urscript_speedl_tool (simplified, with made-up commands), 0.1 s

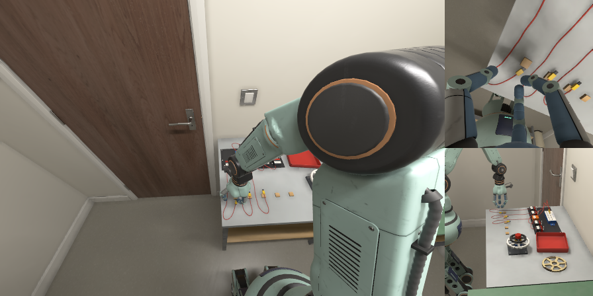R 63 631 281, -1 100 -1, 100 1 7, 32, tips 0 -49 147, 10 6 147, -10 6 146. Base. Camera 688, 0 74 68, 100 0 0

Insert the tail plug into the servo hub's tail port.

speedl(in_tool([-0.004, 0.001, -0.005, -0.08, 0.00, 0.71]), a=5)
rq_move(197)
set_thumb([0.000, 0.000, 0.000])
set_index([0.000, 0.000, 0.000])
set_middle([0.000, 0.000, 0.000])
set_base([0.000, 0.000, 0.00])
